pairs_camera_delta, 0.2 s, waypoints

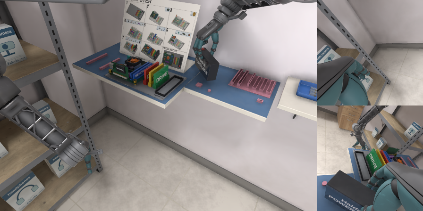R 209 -225 843, 10 77 63, -97 21 -11, 34, tips 15 23 124, 24 72 125, 5 72 125, -10 42 56. L -308 242 851, -1 77 63, 34 60 -73, 96, tips 15 12 123, 21 -106 124, 4 -106 125, -13 -107 122. Camera 1364, 0 -77 -64

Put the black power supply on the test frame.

R: position x=-19 y=+11 z=-17 rotation rx=-0.9 ry=-14.4 rz=-12.4 grip=-15 thumb thumb_x=+6 thumb_y=+47 thumb_z=-23 index index_x=-3 index_y=-26 index_z=-9 middle middle_x=+0 middle_y=-24 middle_z=-10 ring ring_x=+0 ring_y=+0 ring_z=+1 | L: position x=+0 y=+0 z=+0
